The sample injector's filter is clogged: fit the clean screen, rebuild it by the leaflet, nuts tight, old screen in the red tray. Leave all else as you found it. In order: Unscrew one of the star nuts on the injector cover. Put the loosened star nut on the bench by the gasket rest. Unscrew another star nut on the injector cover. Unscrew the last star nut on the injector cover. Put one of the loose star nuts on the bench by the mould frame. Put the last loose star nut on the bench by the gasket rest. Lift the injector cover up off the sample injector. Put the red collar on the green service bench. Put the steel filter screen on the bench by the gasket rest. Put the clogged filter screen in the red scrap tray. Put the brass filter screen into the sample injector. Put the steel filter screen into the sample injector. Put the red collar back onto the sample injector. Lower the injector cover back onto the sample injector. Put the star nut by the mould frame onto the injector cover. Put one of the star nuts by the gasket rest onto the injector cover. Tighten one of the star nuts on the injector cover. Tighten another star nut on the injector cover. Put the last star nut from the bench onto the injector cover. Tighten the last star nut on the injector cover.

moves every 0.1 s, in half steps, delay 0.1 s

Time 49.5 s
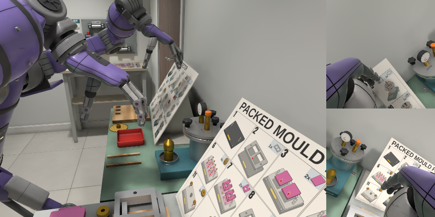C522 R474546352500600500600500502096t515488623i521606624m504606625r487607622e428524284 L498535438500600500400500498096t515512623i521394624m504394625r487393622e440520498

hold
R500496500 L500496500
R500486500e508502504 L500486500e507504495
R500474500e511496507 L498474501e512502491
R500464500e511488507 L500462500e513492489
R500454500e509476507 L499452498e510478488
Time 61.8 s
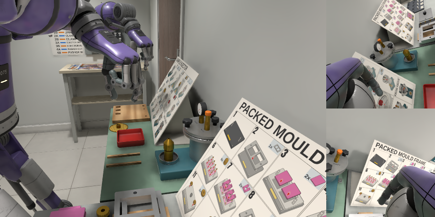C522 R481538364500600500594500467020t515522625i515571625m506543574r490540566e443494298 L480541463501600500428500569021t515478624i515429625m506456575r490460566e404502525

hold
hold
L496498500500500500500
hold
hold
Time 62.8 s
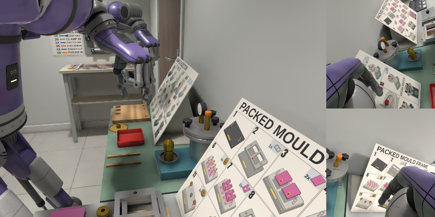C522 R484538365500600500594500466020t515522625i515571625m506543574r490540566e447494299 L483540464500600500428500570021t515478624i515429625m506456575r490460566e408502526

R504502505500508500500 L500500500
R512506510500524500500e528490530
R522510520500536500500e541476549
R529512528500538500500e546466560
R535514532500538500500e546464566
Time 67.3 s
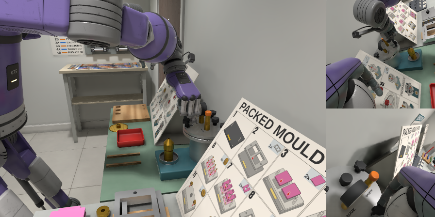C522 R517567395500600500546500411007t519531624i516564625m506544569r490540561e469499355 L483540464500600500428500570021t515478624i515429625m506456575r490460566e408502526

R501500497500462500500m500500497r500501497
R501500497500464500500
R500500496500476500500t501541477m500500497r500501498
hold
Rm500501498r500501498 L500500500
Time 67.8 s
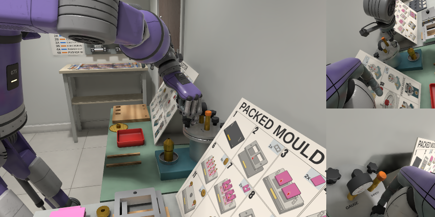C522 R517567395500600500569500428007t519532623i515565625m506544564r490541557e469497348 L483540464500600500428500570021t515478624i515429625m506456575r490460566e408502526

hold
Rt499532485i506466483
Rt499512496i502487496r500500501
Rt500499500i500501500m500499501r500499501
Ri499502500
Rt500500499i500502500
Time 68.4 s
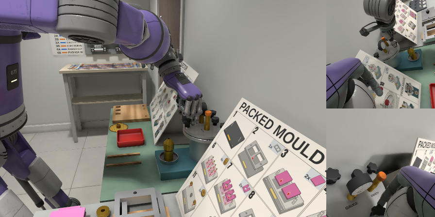C522 R517567395500600500569500428010t519530624i515565625m506544563r490542557e469497347 L483540464500600500428500570021t515478624i515429625m506456575r490460566e408502526

Rt500500499i500502500
Rt499495500i500506500m500500501r500500502
Rt497492500i500507500m500500505r500499505
Rt495492500i500504500m500500506r500499506
Rt497497500i500500501m500500506r500499506
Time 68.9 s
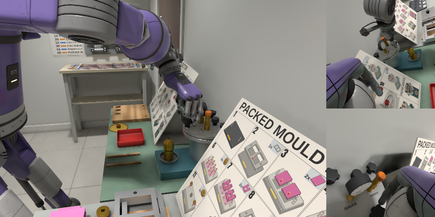C522 R517567394500600500569500427019t519524624i515572625m506543566r490541559e469497347 L483540464500600500428500570021t515478624i515429625m506456575r490460566e408502526

R496500501500502500500t498500501m500500505r500500504
R472500500500516500500i500498500m500500504
R450502504500532500500r500500501
R454502519500540500500t500501500r500500501
R476500534500540500500
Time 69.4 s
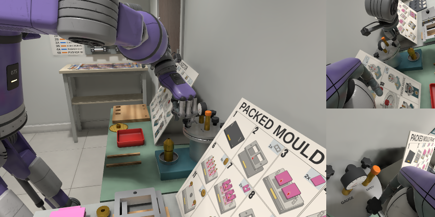C522 R512567394500600500560500420022t515521625i515572625m506543574r490540565e469498348 L483540464500600500428500570021t515478624i515429625m506456575r490460566e408502526

R512500521502538495500
R537500497506534487500
R549500495510524475500
R554500508512514468500i501501500
R535502532509506478500i502495500
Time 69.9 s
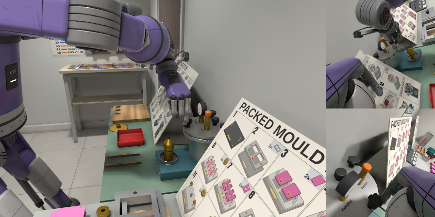C522 R514567397509600503532500405023t515522624i514576626m507543574r490540566e469502356 L483540464501600500428500570021t515478624i515429625m506456575r490460566e408502526

R513498540505504490500i502493500
R502478527499500498500i501493500
R494464507498498507500i500493499
R465470485494496519500i500499500e505476483
R436492477491496529500i499502500e504488475
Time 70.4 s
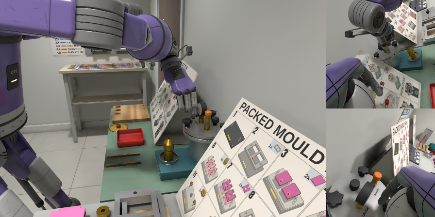C522 R519563403517598505529500404020t515522624i516570626m506543574r490540566e469501360 L483540464501600500428500570021t515478624i515429625m506456575r490460566e408502526

R449518483491496527500
R485534493494498517500
R518528491500498500500
R539512484505498485500
R545502488509502473500
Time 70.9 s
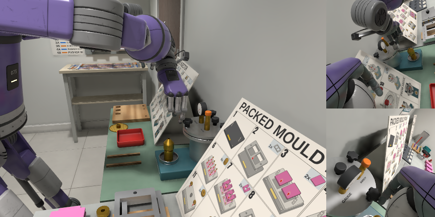C522 R510566399501600500531500405020t515522624i514570625m507543574r490540566e469502358 L483540464500600500428500570021t515478624i515429625m506456575r490460566e408502526

R550504507510502471500i501501500
R533504531507502478500i502495500
R513498542504502488500i502494499
R502480529501502497500i501493499
R496464506498500507500i501494499e503474508
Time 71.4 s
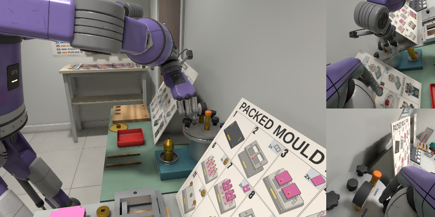C522 R519567402519598505528500404022t515522624i515575626m506543574r490540566e469503359 L484540464500600500428500570021t515478624i515429625m506456575r490460566e408502526

R465470485494496519500i500498500
R434492478491494529500i499501500
R448518485493496526500
R485534493494498517500
R519528489499498503500
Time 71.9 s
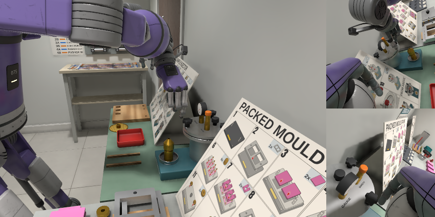C522 R510563400504600501531500405020t515522624i515571625m506543574r490540566e469501357 L483540464500600500428500570021t515478624i515429625m506456575r490460566e408502526

R536512482505500485500
R545502488509502473500
R550502509510502471500i501501501
R533504532507502478500i502496500e498498522
R512498543504504488500i502494500
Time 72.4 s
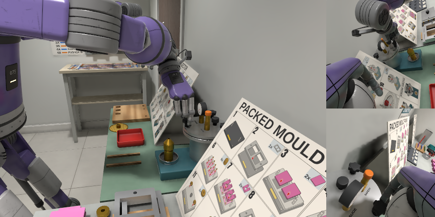C522 R517567397515599504530500404023t515522624i514576626m507543574r490540566e469503356 L483540464501600500428500570021t515478624i515429625m506456575r490460566e408502526

R502476527501502497500
R493464505498498507500
R465470485494496519500
R434492478491496529500i499501500
R449518485491496527500
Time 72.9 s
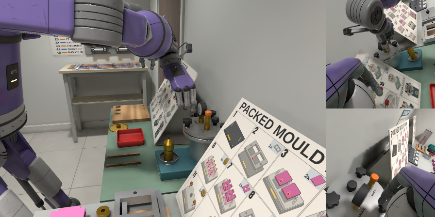C522 R516562402513599504529500404020t515522624i516571626m506543574r490540566e469500359 L483540464500600500428500570021t515478624i515429625m506456575r490460566e408502526

R485534493494498517500
R517530489501498502500e501506502
R538510482505500485500
R546500487509502473500
R547500510510502471500
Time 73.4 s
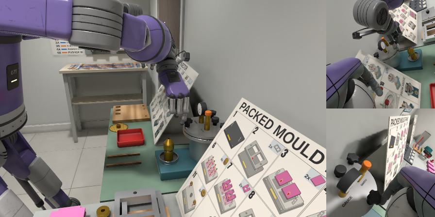C522 R512567398505600501531500405022t515522624i514574626m507543574r490540566e469502357 L483540464501600500428500570021t515478624i515429625m506456575r490460566e408502526

R529502532507504478500i502495499
R511498541i502493499
R502480529502500499500
R495464508498498507500i501493499
R463470486494498519500i500497500
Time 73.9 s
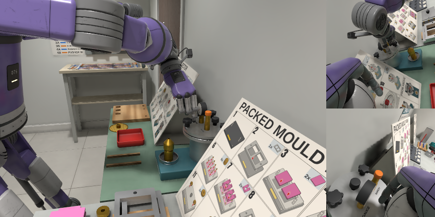C522 R519565403519598506529500404021t515522624i516572625m506543574r490540566e469502360 L483540464500600500428500570021t515478624i515429625m506456575r490460566e408502526

R434492478491496527500i499501500e504490475
R449518485493496526500
R486532492494498517500i499502500
R517528489498498501500
R536510482505500485500
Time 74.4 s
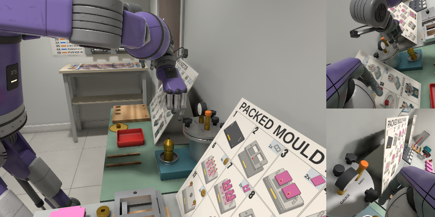C522 R509565399501600500531500405020t515522624i515571625m506543574r490540566e469502358 L483540464500600500428500570021t515478624i515429625m506456575r490460566e408502526

R545502490510502475500
R548502510510502471500
R531504531507504478500i502495500
R512502543504504488500i502494500
R499498532i502493500
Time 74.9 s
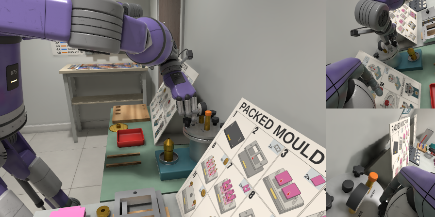C522 R519567399518598505529500404023t515522624i514576626m507543574r490540566e469503357 L484540464500600500428500570021t515478624i515429625m506456575r490460566e408502526

R497498514501500497500
Ri500499500
Ri499501500
R502498499i499502500
R501480497500500504500
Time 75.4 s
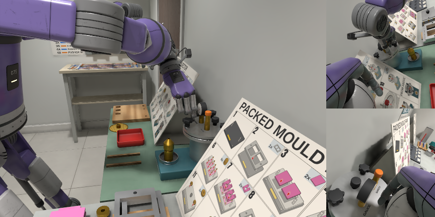C522 R519566403520598506528500404020t515522624i516570626m506543574r490540566e468504361 L483540464500600500428500570021t515478624i515429625m506456575r490460566e408502526

R495464493497498510500e502472495
R465470485494496519500e505474483
R435492479491496529500e502492476
R448520485491496527500e501512491
R484534491494498517500e497516510
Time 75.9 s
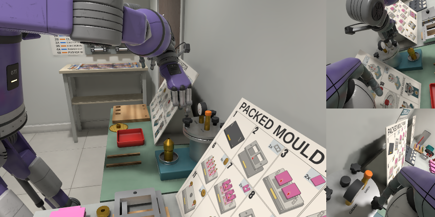C522 R512561401508600503530500405021t515522624i515572626m506543574r490540566e469500358 L483540464500600500428500570021t515478624i515429625m506456575r490460566e408502526

R517530489501498502500
R538510482505500485500
R545502490507502474500
R550504509510502471500
R533504532509502478500
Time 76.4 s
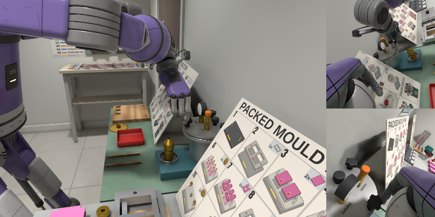C522 R514566397510599503530499405023t515522624i514576626m507543574r490540566e469502356 L483540464501600500428500570021t515478624i515429625m506456575r490460566e408502526

R511498541504502488500i502494499
R500478528500502500500i501494499
R493464505498500507500
R465472485494496519500i500499500
R434492478491496529500i499501500e504490475
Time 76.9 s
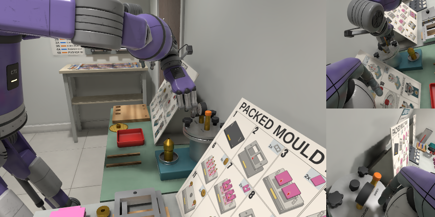C522 R519562403517598505528500404020t515522624i516570625m506543574r490540566e469501360 L483540464501600500428500570021t515478624i515429625m506456575r490460566e408502526

R449518485493496526500e501502491
R485534493494498517500
R517528489498498501500
R538512482505500485500
R543500490510502475500
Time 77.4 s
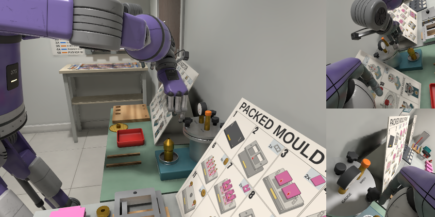C522 R511566399501600500531500405020t515522624i515571625m506543574r490540566e469502358 L483540464500600500428500570021t515478624i515429625m506456575r490460566e408502526

R552500508512504468500i501502501
R535504532507502478500
R513502542504502488500i502494500
R505498532502502493500i501493500
R508498510502500495500
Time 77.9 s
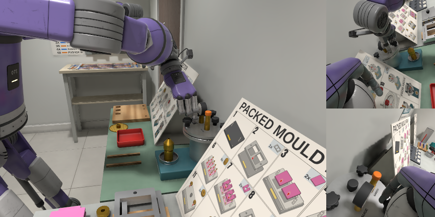C522 R520566402519598506529500404022t515522624i515575626m506543574r490540566e469503359 L484541464500600500428500570021t515478624i515429625m506456575r490460566e408502526

R511500479502498495500i500499500
R506502459i499501500e506492457
R488498457500512506500
R474494465497526516500
R480494480498532522500
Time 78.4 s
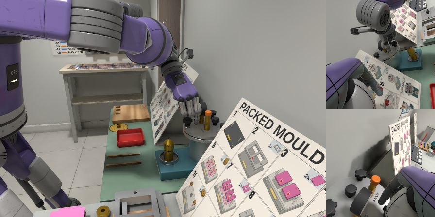C522 R520566397521598506526501403020t515522624i515571626m506543574r490540566e469503355 L483540464500600500428500570021t515478624i515429625m506456575r490460566e408502526

R493500494496532525500
R504500500496530525500
R505500502497528520500
R501500502498518511500
hold
